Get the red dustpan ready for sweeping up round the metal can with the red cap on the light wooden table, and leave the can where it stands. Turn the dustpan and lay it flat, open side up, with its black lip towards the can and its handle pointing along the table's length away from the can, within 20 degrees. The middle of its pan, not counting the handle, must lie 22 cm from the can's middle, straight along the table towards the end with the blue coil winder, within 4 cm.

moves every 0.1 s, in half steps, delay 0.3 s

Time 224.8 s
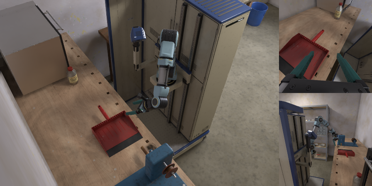C549 R481834507436567539551499586080e539737553

R408528505498534499500e435546448
R417524505498530499500e435546457
R435520504498526500500
R453516502498518500500
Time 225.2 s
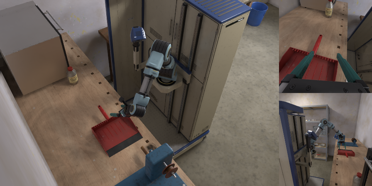C549 R462840508449567553571500570080e530744543

R469508502500510500500
R488502501500504500500
hold
hold
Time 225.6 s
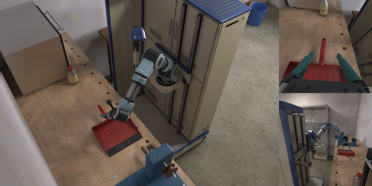C549 R448844509459568561583499556080e517754534

hold
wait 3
R493518504500500500472
R484538508
R481544513500498500500
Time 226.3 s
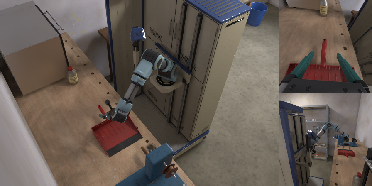C549 R448844509460568561583500556080e517754534

R483540515
R489532513
R492522510
R498510507
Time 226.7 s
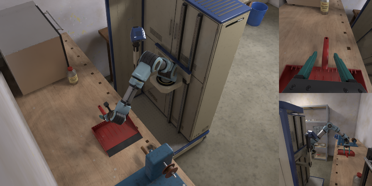C549 R445852511459568561583500556053e515757532

hold
hold
R500498500500500500460
R500498500500500500460
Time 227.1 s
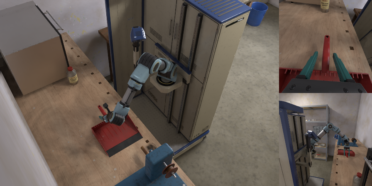C549 R443856512459568560583500556052e513758531

R500498500500500500460
R500498502500500500461
hold
hold
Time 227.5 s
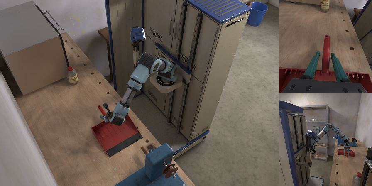C549 R443856512459568561583500556035e513758531

hold
R500498500500500500500
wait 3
R498486500500496500500
R494474500500490500500
R489466497498480500500
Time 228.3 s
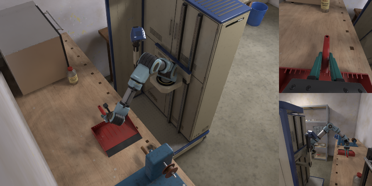C549 R443856512459568560583500557022e513758531

R482464494498472499500
R480468493498464499500
R476476494498462499500
R477482491498462499500
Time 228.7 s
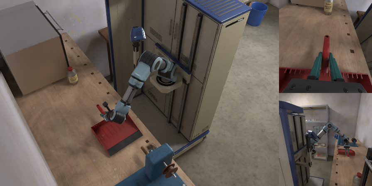C549 R442852512453567557578500563022e515755534

R477488491498462499500
R480492493498460499500
R480496493497460497500
R482498492496462493500
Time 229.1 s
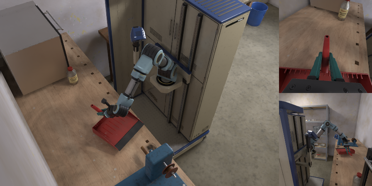C549 R436847510440568542557500582022e518749541

R484500494496464491500
R486500493497462488500
R486500495499462488500
R488500495497462488500
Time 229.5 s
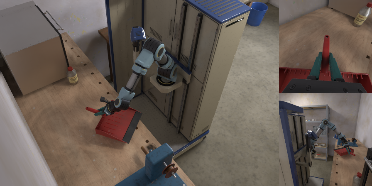C549 R432846508431569522530500595022e519744548

R488500495497462488500
R489498497499462490500
R491498498500462492500
R493500498500462494500
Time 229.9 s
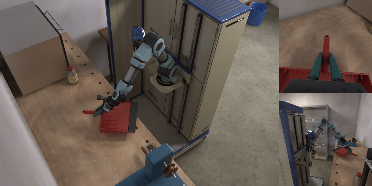C549 R428847506434575498498500600022e518740558

R491500498500462498500
R493500498498462500500
R494498500499462502500
R496498501497462505500
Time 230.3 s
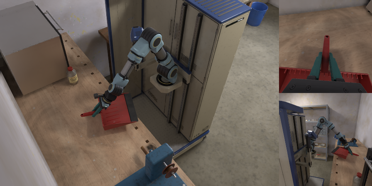C549 R426847506440578480469500595022e515738564

R498500500495464505500
R500500500493464506500e494502501
R500502502493462506500
R503502503495462505500
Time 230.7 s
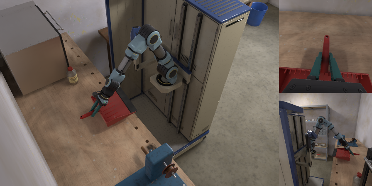C549 R424846505445575464446500584022e513738568

R502502508495464503500
R505500505495462503500
R505498505496462501500
R506498507500462500500
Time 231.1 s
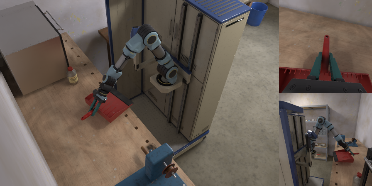C549 R423846505455569444422500563022e509739570

R506500509500462500500
R509498510500462500500
R509498512501460498500
R509498512501460498500
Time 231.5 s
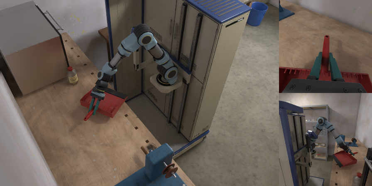C549 R424846506470567432409500541022e505741572

R509500512502462500500
R510498514502462500500
R510498514502462500500
R510500516502462500500
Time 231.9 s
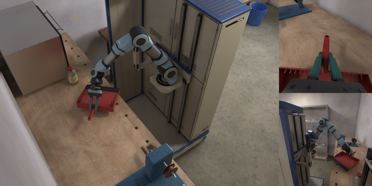C549 R426846509494567426400501508022e496745573

R512502515500460502500
R512508515500460502500
R513514517502462500500
R513520517502464500500
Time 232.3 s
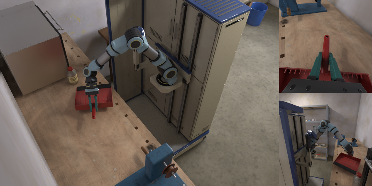C549 R428846511513567427402501482022e490749573

R510524516500468500500
R507526513500476500500
R504524507502486501500
R503518503505494503500
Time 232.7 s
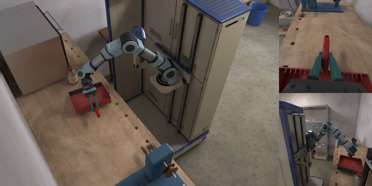C549 R431850515534567434411500455022e482756572

R500512502
R500506502
hold
hold
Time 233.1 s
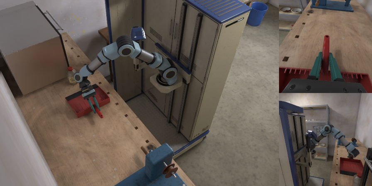C549 R432855516541568439417500444022e478761571

hold
R500500500500500500526
hold
hold
hold
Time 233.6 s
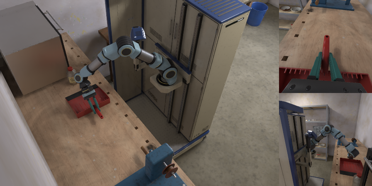C549 R432856517541568439417500444022e478761571

hold
hold
R499486504500500500532
R497464511
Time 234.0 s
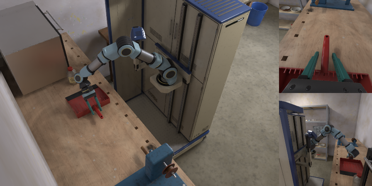C549 R432856516541568439417500444048e478761571

R499438519
R501412527
R510398532
R523398535
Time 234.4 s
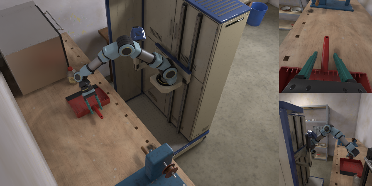C549 R431851518541568439417500444065e480758572

R533412533
R536430528
R528454520
R513480509
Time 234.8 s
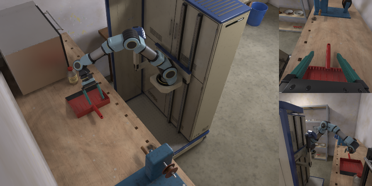C549 R434833524541568439417500444080e488750576

hold
hold
hold
hold
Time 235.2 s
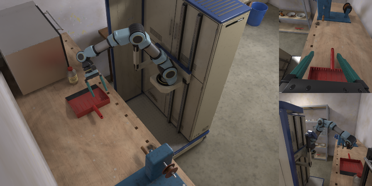C549 R439822528541568439417500444080e495744579

hold
hold
hold
hold
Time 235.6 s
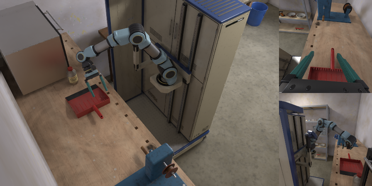C549 R439822528541568439417500444080e495744579

hold
hold
hold
hold
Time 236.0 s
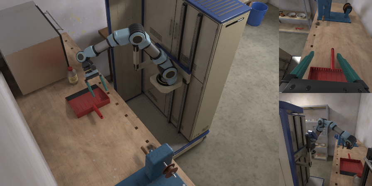C549 R439822528541568439417500444080e495744579

done
